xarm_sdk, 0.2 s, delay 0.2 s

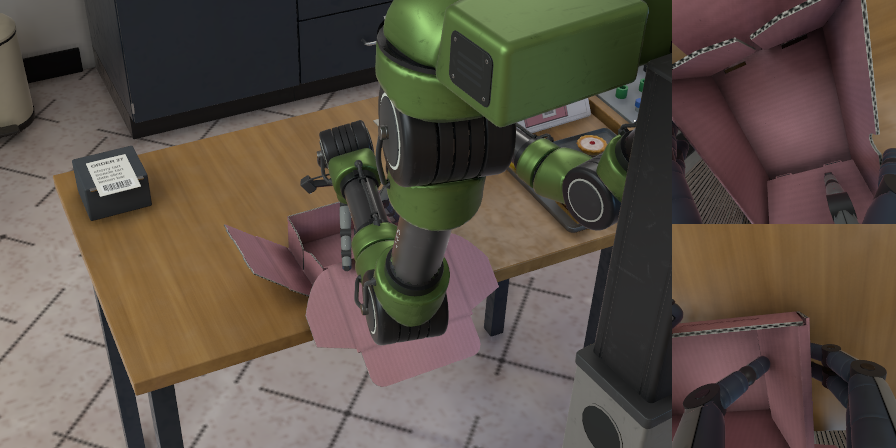R 598 -83 844, 4 2 -100, -10 -99 -2, 35, tips 0 -23 143, 12 28 146, -12 29 146. L 576 39 860, -5 -3 -100, 86 -52 -3, 126, tips 0 105 125, 12 -103 128, -12 -100 130. Base. Camera -667 764 2009, 69 -38 -62, -49 -87 -1
right.set_servo_cartesian([598.4, -82.7, 844.2, -178.7, -1.9, -5.6])
right.set_gripper_position(235)
right.move_thumb(0.0, -23.5, 143.5)
right.move_index(11.5, 28.2, 145.6)
right.move_middle(-11.5, 28.7, 145.6)
left.set_servo_cartesian([576.1, 39.0, 860.0, -178.5, 2.8, 59.0])
left.set_gripper_position(850)
left.move_thumb(0.0, 104.8, 125.4)
left.move_index(11.5, -103.3, 127.7)
left.move_middle(-11.5, -100.1, 130.0)
base.move(0.0, 0.0, 0.0)

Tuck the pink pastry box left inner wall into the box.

right.set_servo_cartesian([597.8, -85.4, 825.9, -179.7, -2.0, -5.6])
right.set_gripper_position(17)
right.move_thumb(0.0, -9.4, 140.2)
right.move_index(11.5, 7.1, 140.9)
right.move_middle(-11.5, 10.6, 141.7)
left.set_servo_cartesian([578.3, 38.7, 855.6, -180.3, 3.1, 58.5])
left.move_thumb(0.0, 103.8, 125.7)
left.move_index(11.5, -93.0, 134.9)
left.move_middle(-11.5, -102.6, 128.7)
